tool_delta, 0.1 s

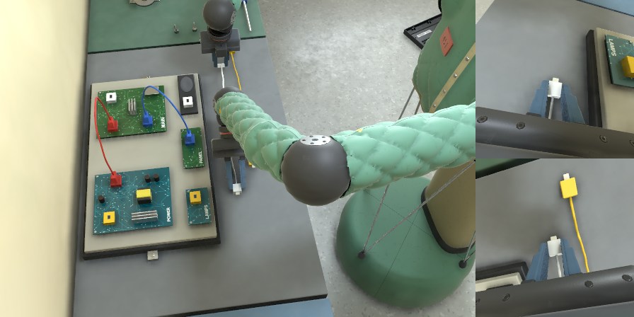R -57 1093 1123, -2 99 14, 99 0 11, 21. L -9 1115 700, 8 64 -76, -99 0 -10, 21. Base. Camera 1131, 0 82 57, 100 1 0

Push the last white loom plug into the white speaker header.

R498495495501497505479 L501502488501496495479 B500500500
